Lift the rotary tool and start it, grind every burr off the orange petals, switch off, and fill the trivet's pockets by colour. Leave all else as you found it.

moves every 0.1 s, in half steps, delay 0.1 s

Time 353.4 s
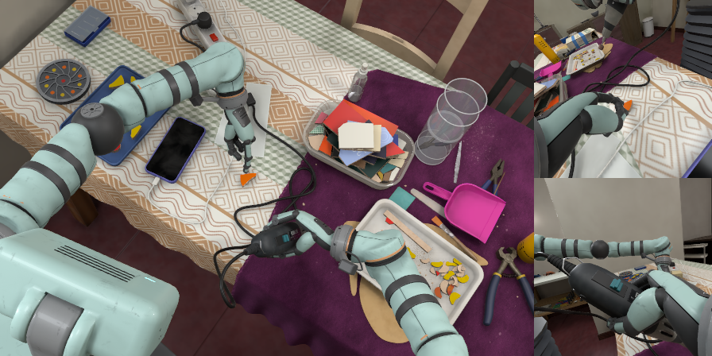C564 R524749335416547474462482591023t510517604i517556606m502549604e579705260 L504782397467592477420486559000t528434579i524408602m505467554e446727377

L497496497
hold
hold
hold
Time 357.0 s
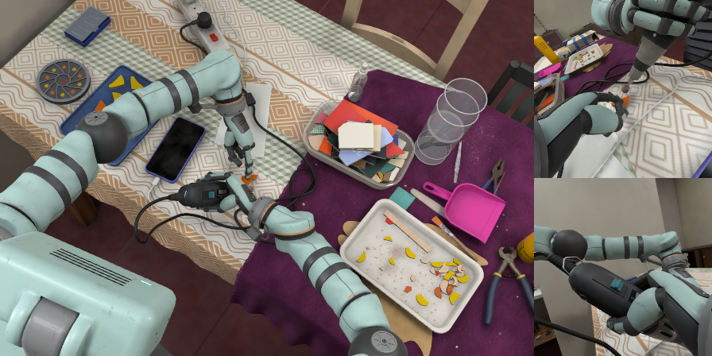C564 R491764364408539498486471595023t510517604i517556606m502549604e563730282 L505787396471592475420490559000t528434579i526405600m505467554e448730375

R497500503502502496500 Li489516505
R494506505503502495500 Li489518505
R490508506502502496500
R490506506500502494500
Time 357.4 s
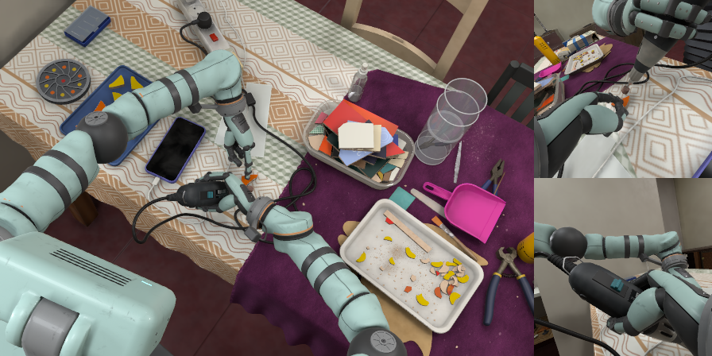C564 R490765365409541500486470595023t510517604i517556606m502549604e562731282 L505787396471592475420490559000t528434579i525405601m505467554e448730375

R494502505
R497500503 Li489518504
R498498501
R498498501 Li489519504
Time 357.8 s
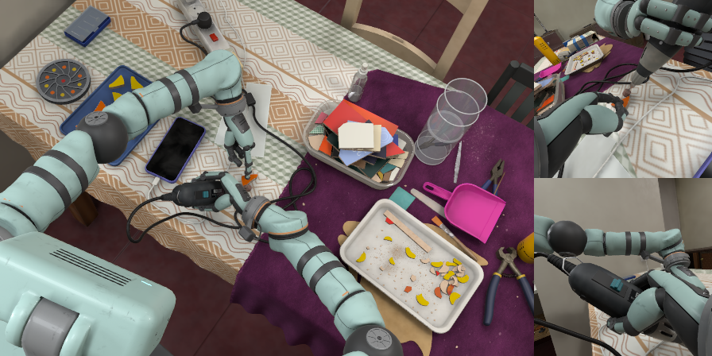C564 R488767366410543501487470595023t510517604i517556606m502549604e561731283 L505786396471592475420491559000t528434579i525406601m505467554e448730375

R497498503 Li490519504
hold
hold
hold
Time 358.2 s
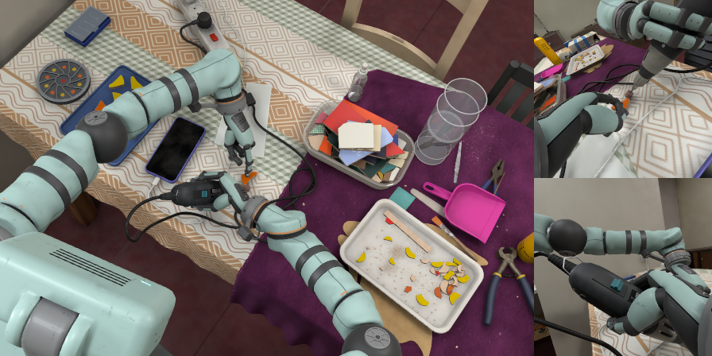C564 R488767366410543501487470595023t511517604i517556606m502549604e561732284 L505786396472593475419491558000t528434579i521409602m505467554e448730375

hold
R503496500500498500500
Li494515503
R503496500500496500500
